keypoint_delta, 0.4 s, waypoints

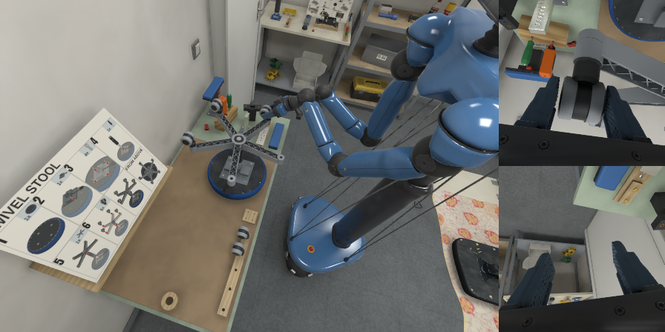R 377 866 1052, -11 82 56, -98 0 -20, 72. L 142 776 866, -63 71 31, -43 1 -90, 55. Base. Camera 1129, 6 82 57, 100 -7 0

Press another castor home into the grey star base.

R501500500 L505494497492499488504499513
